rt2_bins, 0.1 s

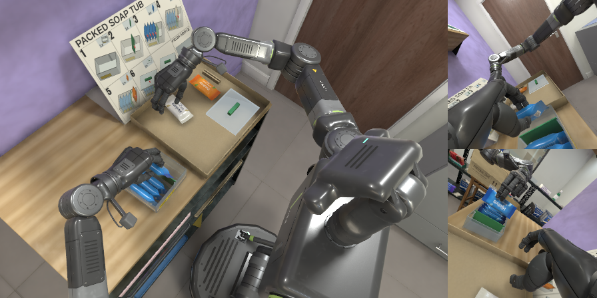R 529 -235 965, 7 25 -97, 31 92 26, 55, tips 15 12 125, 23 82 125, 7 82 125, -10 41 63, -22 39 58. L 450 -25 983, -15 -47 -87, 11 87 -49, 17, tips 15 -29 124, 23 -61 126, 6 -62 125, -10 -42 56, -22 -42 51. Base. Camera 232 237 1733, 9 -47 -88, -90 -42 13

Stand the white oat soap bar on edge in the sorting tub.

0 134 115 121 120 130 124 109 128 128 128 128 128 128 128 128 128 128 128 128 128 128 128 129 128 123 131 126 129 249 128 128 128 128 128 128 128 128 128 128 128 128 128 128 128 128 128 128
